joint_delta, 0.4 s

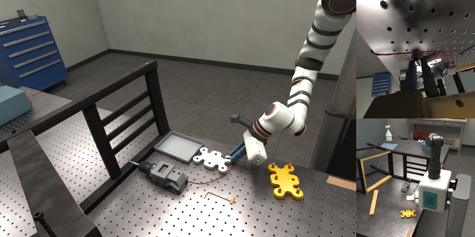R joints -28 11 100 -29 -62 -97, 278 -374 34, 25 -55 -80, 91 42 0, 13. Torso joints 898. Camera 876 -182 627, -68 -47 -56, -51 86 -10

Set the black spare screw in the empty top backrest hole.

R504497500499498497487
